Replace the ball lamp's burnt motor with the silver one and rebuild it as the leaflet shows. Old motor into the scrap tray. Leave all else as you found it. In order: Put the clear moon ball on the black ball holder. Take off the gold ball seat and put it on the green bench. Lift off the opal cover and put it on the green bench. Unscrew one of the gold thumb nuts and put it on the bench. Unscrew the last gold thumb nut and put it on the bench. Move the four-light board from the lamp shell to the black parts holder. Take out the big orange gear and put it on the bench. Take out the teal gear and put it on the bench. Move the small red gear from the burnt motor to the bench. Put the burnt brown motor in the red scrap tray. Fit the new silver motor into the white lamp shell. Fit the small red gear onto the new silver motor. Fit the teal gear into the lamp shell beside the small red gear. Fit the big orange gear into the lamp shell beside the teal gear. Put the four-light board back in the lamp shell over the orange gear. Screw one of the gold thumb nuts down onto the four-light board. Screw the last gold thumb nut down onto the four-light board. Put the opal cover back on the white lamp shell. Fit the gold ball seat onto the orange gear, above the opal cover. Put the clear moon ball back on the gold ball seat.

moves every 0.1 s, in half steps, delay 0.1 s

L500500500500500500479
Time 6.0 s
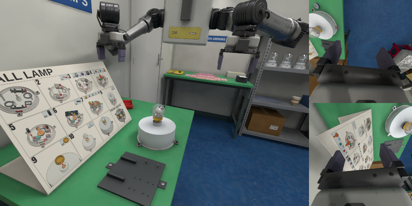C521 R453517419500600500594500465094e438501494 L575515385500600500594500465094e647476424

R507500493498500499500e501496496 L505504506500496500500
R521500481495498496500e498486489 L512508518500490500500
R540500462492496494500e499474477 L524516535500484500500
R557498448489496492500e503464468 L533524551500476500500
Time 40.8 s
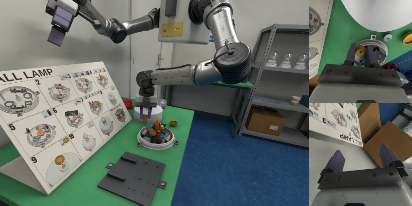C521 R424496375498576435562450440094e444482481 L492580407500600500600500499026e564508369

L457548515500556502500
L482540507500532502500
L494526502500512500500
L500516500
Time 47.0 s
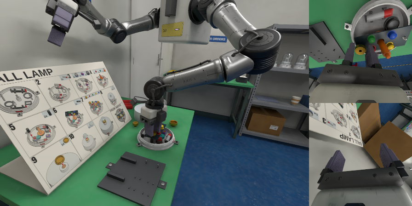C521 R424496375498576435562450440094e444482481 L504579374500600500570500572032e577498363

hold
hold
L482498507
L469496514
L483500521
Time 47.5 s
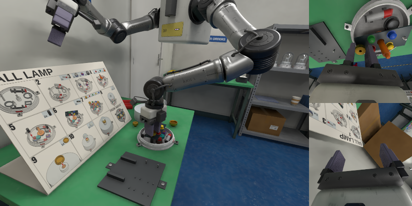C521 R424496375498576435562450440094e444482481 L503579375500600500570500571029e576498364

L509504515
L537506490
L554504464
L538500461e521472489
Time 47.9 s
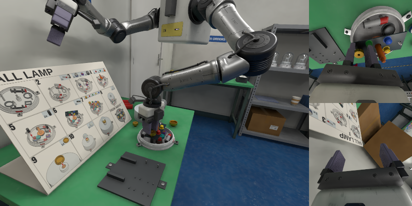C521 R423495375498576435563450440094e444482481 L502579376499600500570501571029e577499364

L502496476
L465496510
L448498537
L464500540
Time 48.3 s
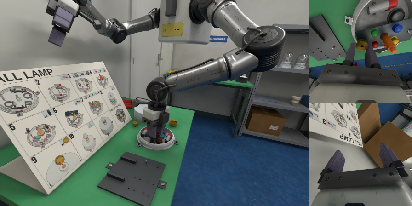C521 R424496375498576435562450440094e444482481 L506579371501600500570499571029e577497363

L500504524
L538506492
L556504464500500500500
L538500461
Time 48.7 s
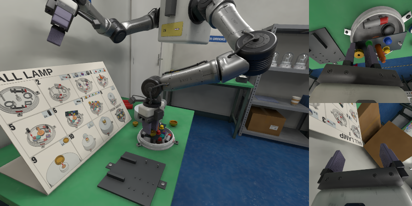C521 R423496375498576435563450440094e444482482 L503579376499600500570501571029e576498364

L502496476
L465496510
L448496537e458522507
L464500540
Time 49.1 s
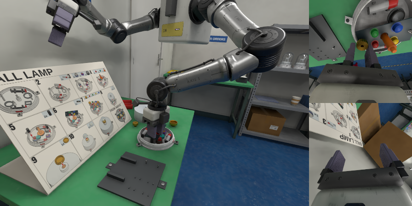C521 R424496375498576435562450440094e444482481 L505579372501600500570499571029e578497363

L500504526
L538506492
L554504464
L538500461
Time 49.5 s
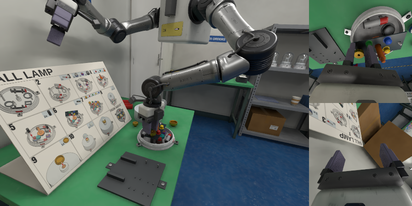C521 R423496375498576435563450440094e444482482 L502579376499600499570501571029e576498364

L502496476
L464496508
L448496537
L464500540
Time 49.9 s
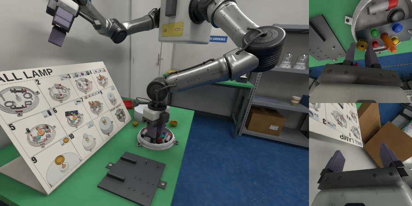C521 R424496375498576435562450440094e444482481 L505579372501600500570499571029e577497363

L500504526
L538506492
L554504464e535468486
L538500461
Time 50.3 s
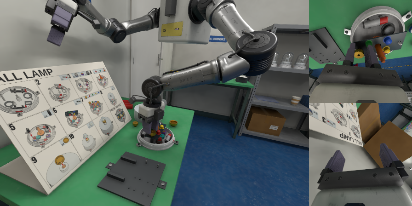C521 R423496375498576435563450440094e444482482 L502579376499600499570501571029e577498364

L502496476
L465496510
L448498537
L464500540
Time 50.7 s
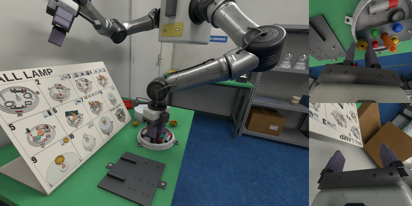C521 R424496375498576435562450440094e444482481 L505579372501600500570499571029e577496363

L500504526
L538506492
L554504464
L538500461
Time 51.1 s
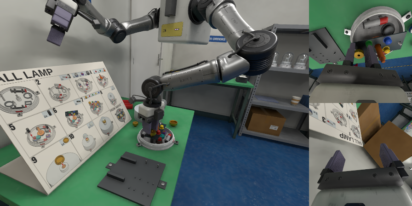C521 R423495375498576435563450440094e444482481 L502579376499600499570501571029e576498364

L502496476
L464496508
L448498537
L464500540
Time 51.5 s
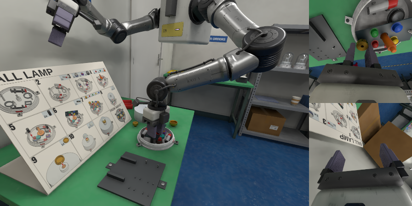C521 R424496375498576435562450440094e444482481 L505579372501600500570499571029e578497363

L498504528e498502502
L524504500
L529502480500500498491
L521502483
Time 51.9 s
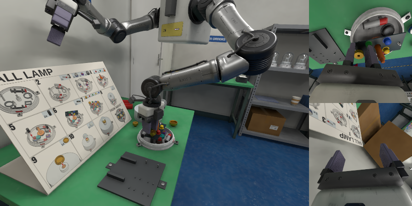C521 R423495375498576435563450440094e444482481 L502579377499600500570501571029e575498364

L507500492
hold
L502498500
L502496500
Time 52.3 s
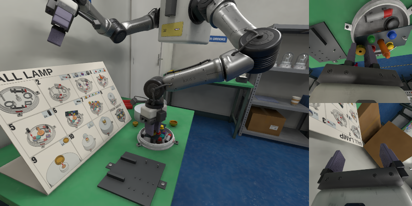C521 R424496375498576435562450440094e444482481 L504579375500600500570501571025e577497363

L502492500
hold
hold
L502496500
L502500500500500500510
L502502500500500500503
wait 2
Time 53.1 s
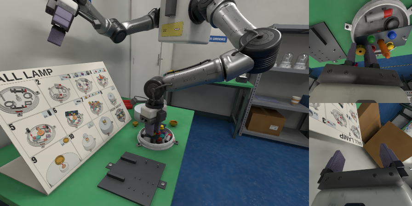C521 R424496375498576435562450440094e444482481 L504579375500600500570501571025e577497363

hold
hold
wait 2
L480496505
L467494512
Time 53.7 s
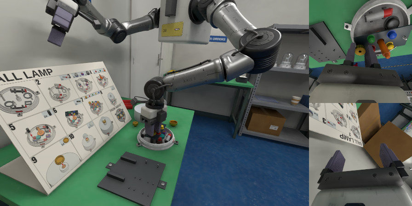C521 R424496375498576435562450440094e444482481 L504579375500600500570500571028e577497363

L483500521
L511504519
L544508493
L554504466
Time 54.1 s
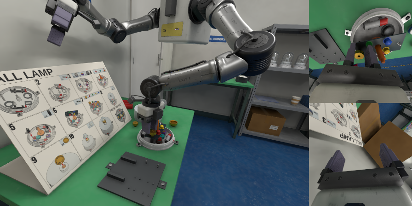C521 R423496375498576435562450440094e444482482 L501579378499600499570501571028e575499364

L527498458
L486492467
L454492503
L444500534e456524507
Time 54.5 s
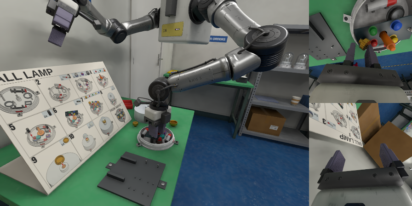C521 R424496375498576435562450440094e444482481 L507578371500600500570499571029e579495363

L467512548
L509514540
L533514510
L527508484500500502493
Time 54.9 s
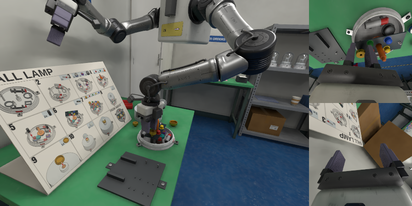C521 R423496375498576435562450440094e444482481 L501578378500600500570500571028e574499364

L515502481502500500500
L503498486
hold
L496496494
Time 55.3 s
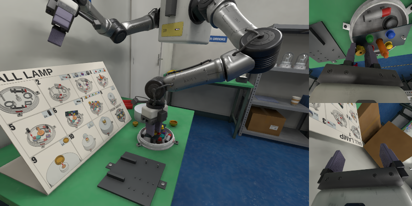C521 R424496375498576435562450440094e444482481 L505579375500600500571500571027e577497363

L496492494
L496490494498498500494
hold
L496494494498500502500
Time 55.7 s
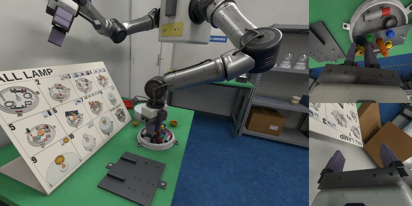C521 R424496375498576435562450440094e444482481 L505579375501600501570499571026e577497363

hold
hold
L496488494
L492478495498504502500
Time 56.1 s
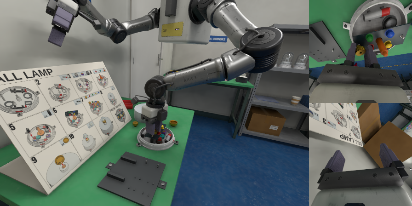C521 R424496375498576435562450440094e444482481 L505578375500600501570499571026e577497363

L474470498500526500500
L454472503500550500500
L434498502500572500500
L422530501500586500500
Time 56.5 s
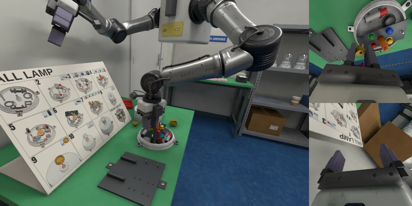C521 R424496375498576435562450440094e444482481 L499573375500600500582500557026e574496362

L416544503500590500500e411528514
L418546503500590500500e411522518
L436548500500580500500e427520521
L458548501500564500500e447518521
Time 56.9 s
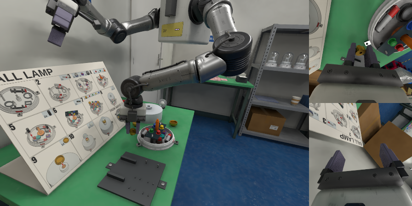C521 R424496375498576435562450440094e444482481 L482581375500600500600500495026e556501365

L482540501498538502500
L494526500498514502500
L502516500
L500510500500500500510
